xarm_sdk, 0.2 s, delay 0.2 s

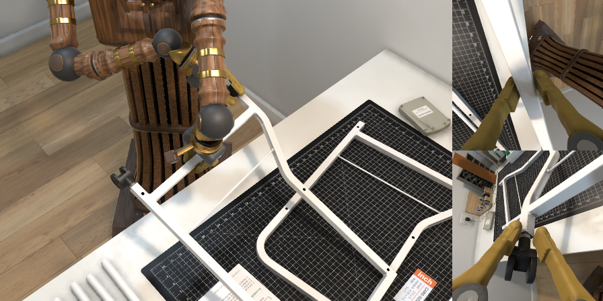R 358 242 992, 26 81 -52, 26 -58 -77, 18. L 557 156 962, -26 -25 -93, -56 -75 35, 18. Camera 1299 251 1878, -65 -2 -76, -5 100 1
right.set_servo_cartesian([357.7, 241.6, 992.3, -123.9, -21.5, -4.2])
right.set_gripper_position(155)
left.set_servo_cartesian([556.9, 155.7, 962.2, 159.3, 3.1, -38.2])
left.set_gripper_position(152)

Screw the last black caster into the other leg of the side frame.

right.set_servo_cartesian([356.0, 246.3, 1000.8, -147.4, -39.8, 15.4])
left.set_servo_cartesian([556.6, 155.7, 963.5, 159.2, 3.2, -38.1])
left.set_gripper_position(2)
